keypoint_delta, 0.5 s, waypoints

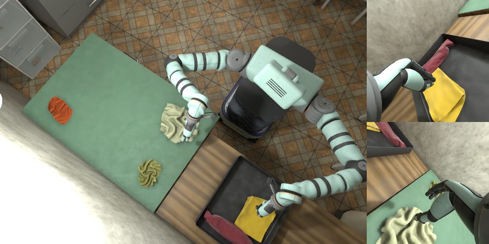R 15 1111 222, 0 100 0, -49 0 -87, 51, tips 13 7 105, 18 71 105, 3 71 105. L 321 1127 -104, -1 100 0, 64 0 77, 0, tips 11 -38 102, 20 -42 105, 3 -42 106. Base. Camera 1245, -1 97 25, 100 1 0

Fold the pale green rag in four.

R499501500500500500501499500t500500500i500501500m500499500 L498501500501499501501499501t500500499i499500500m500500500 B486365501
